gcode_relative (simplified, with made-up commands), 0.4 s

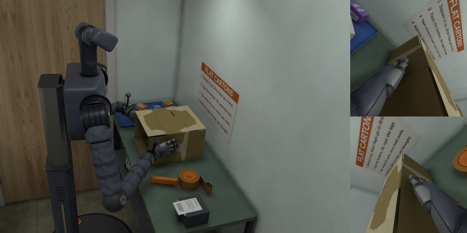R 393 76 160, -2 100 -3, 95 1 -30, 30, tips 55 104 74, 27 143 97, 4 155 100, -18 145 97, -40 121 88. L 360 315 128, 23 -97 -3, -93 -23 28, 30, tips 55 -104 74, 27 -143 97, 5 -154 102, -18 -145 97, -40 -121 88. Base. Camera 75 -1348 1153, 23 84 -50, 97 -22 8

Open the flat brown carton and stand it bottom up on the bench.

T1 G91 G1 X9.2 Y8.5 Z40.6 A-0.6 B6.0 C-0.1 S29.4
T1 M100 (index) 0.5 1.7 -1.0
T1 M100 (middle) 0.3 -1.4 1.1
T1 M100 (little) -0.6 2.8 -2.6
T2 G91 G1 X8.2 Y-11.2 Z40.7 A-0.6 B5.8 C-0.1 S29.7
T2 M100 (middle) -0.1 -1.4 -2.5
T2 M100 (ring) 0.9 -0.1 -0.3
